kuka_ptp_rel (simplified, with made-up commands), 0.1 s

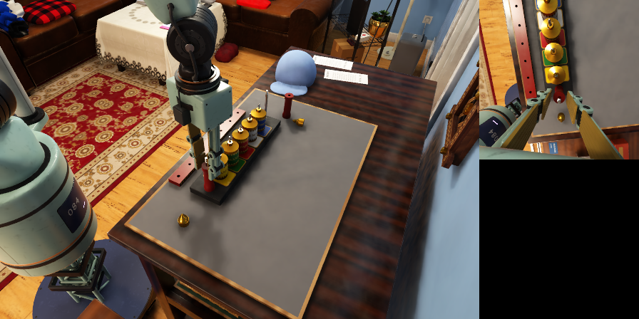R joints 1 22 135 0 23 134, 542 -5 125, 0 0 -100, 72 -70 0, 42. Torso joints 186. Camera 622 -562 707, 0 70 -71, 100 0 0

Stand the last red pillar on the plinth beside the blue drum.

PTP_REL {A1 0.00, A2 -0.85, A3 -0.22, A4 0.00, A5 1.02, A6 0.00}
